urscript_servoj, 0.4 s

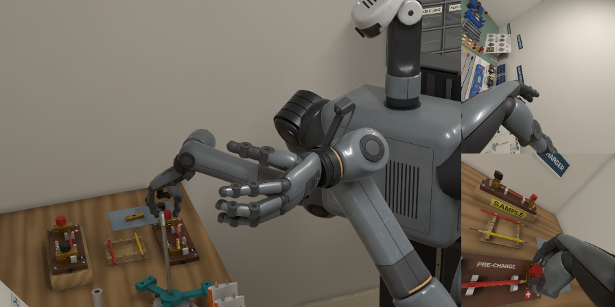R joints -31 6 69 113 32 -70 -3, 44 -693 842, -1 -1 -100, 44 -90 0, 32, tips 16 22 123, 26 71 124, 6 71 124, -13 40 66. L joints 41 14 -33 134 -12 -80 143, 527 -10 1339, 59 -79 17, -81 -55 23, 96, tips 17 13 122, 29 -106 123, 6 -107 125, -18 -107 121. Torso joints 669. Base. Camera 1266 659 1819, -68 -61 -41, -65 76 -6
servoj([-0.5360, 0.1005, 1.2113, 1.9702, 0.5672, -1.2162, -0.0495]) # right
rq_move(170) # right
set_thumb([0.016, 0.022, 0.123]) # right
set_index([0.026, 0.071, 0.124]) # right
set_middle([0.006, 0.071, 0.124]) # right
set_ring([-0.013, 0.040, 0.066]) # right
servoj([0.7128, 0.2520, -0.5678, 2.3445, -0.2041, -1.3946, 2.4991]) # left
rq_move(0) # left
set_thumb([0.017, 0.013, 0.122]) # left
set_index([0.029, -0.106, 0.123]) # left
set_middle([0.006, -0.107, 0.125]) # left
set_ring([-0.018, -0.107, 0.121]) # left
set_torso([0.669])
set_base([0.000, 0.000, 0.0000])

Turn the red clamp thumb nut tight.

servoj([-0.7081, 0.4036, 1.2323, 1.6480, 1.3497, -1.4124, -1.0088]) # right
rq_move(169) # right
set_index([0.026, 0.072, 0.124]) # right
set_middle([0.006, 0.072, 0.124]) # right
servoj([0.7137, 0.2518, -0.5675, 2.3429, -0.2040, -1.3953, 2.4992]) # left
set_base([0.000, 0.000, -0.0003])
